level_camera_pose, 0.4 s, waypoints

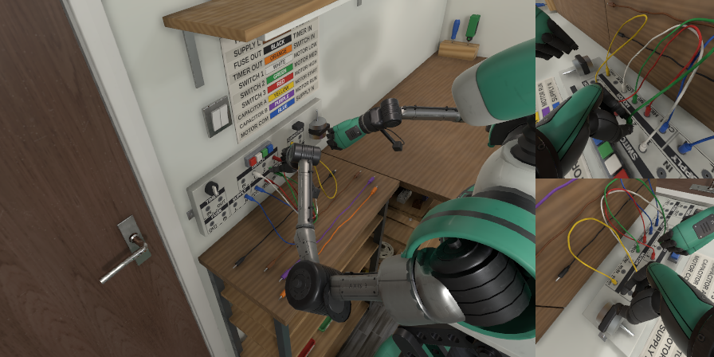R 163 645 979, -27 51 82, -83 31 -47, 7, tips 15 31 124, 16 63 125, 6 43 74, -10 40 66, -21 39 60. L -34 658 858, -75 53 39, -61 -33 -72, 1, tips 12 -33 125, 16 -54 126, 7 -44 66, -10 -42 59, -22 -41 53. Base. Camera 831, -6 63 78, 100 9 0
R541661495473551582417531453007t500500500i500500500m500500500r500500500l500500500 L492664465425553539439467428001t500500500i500500500m500500500r500500500l500500500 B500500500

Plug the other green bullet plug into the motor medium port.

R541661495473551582417531453008t500499500i500501500 L491664465424553538441467427000t503487497i501507498m500500499l501500499
